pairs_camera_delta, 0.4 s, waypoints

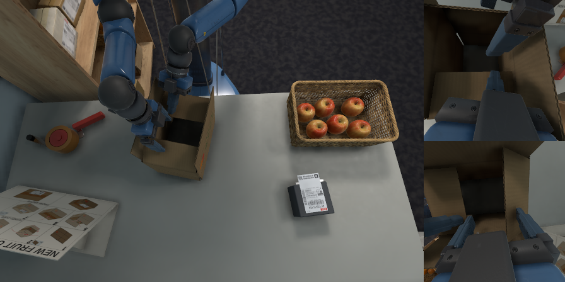R -152 -24 683, 25 36 90, -12 93 -34, 94. L -135 -107 745, -22 80 56, -93 -35 14, 0. Base. Camera 879, -3 -30 -95

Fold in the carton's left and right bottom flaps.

R: position x=+2 y=+1 z=+33 rotation rx=+3.1 ry=+0.1 rz=-0.3 grip=-1 | L: position x=+0 y=+1 z=+1 rotation rx=+0.1 ry=+0.1 rz=-0.1 | base forward=+0 left=+0 turn_left=+0.0
